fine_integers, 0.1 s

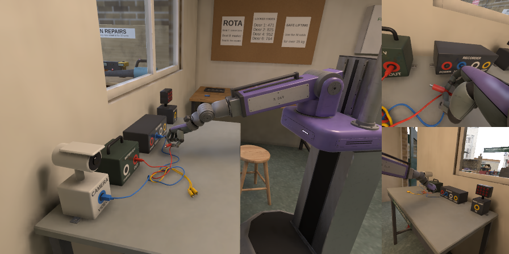R 693 -50 50, 35 29 -89, 62 -78 -1, 0, tips 17 39 104, 20 57 104, 7 33 71, -8 29 64, -17 30 57. Base. Camera 733 864 514, -13 -92 -37, -99 13 3
69301,-5019,5040,-27458,-9602,-6568,0,1745,3926,10396,1969,5720,10359,708,3260,7075,-772,2891,6410,-1725,3046,5703,0,0,0

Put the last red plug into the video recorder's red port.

69984,-6172,4766,-29117,-5823,-7041,0,1826,4449,10090,2030,5264,10124,705,3258,7060,-806,2917,6340,-1632,3058,5747,7,-3,1
